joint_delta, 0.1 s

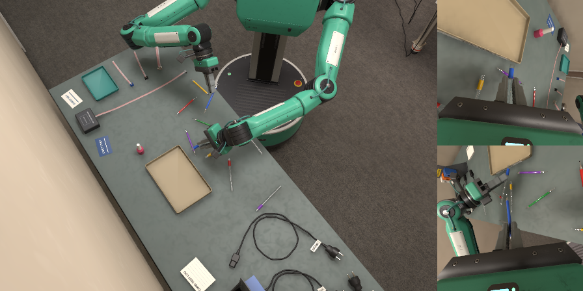R joints 55 54 -38 136 -119 86 111, 523 -195 182, 62 33 -71, -45 -59 -67, 6. L joints 77 -3 -71 50 -81 65 12, 708 -203 73, -4 -68 -73, -53 -60 59, 10. Torso joints 536. Camera 1372 -21 1472, -43 -8 -90, -17 99 0

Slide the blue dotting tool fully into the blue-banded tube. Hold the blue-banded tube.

R516489509492513531593494 L511478484488485483608498
